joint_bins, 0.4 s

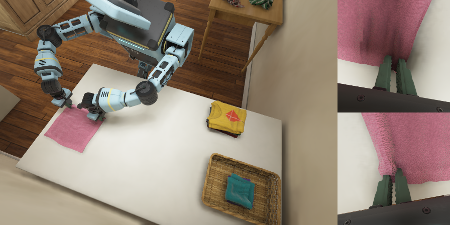R joints 115 40 -104 84 90 -75 -54, 571 -262 16, -1 1 -100, 99 13 -1, 7. L joints 113 2 -100 67 90 -78 -18, 549 -29 16, 0 -1 -100, -99 -12 0, 10. Torso joints 393. Base. Camera 776 510 969, -43 -17 -88, -45 89 5

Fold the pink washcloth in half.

128 126 129 125 129 128 126 18 128 127 128 125 128 128 125 18 128 128 128 128
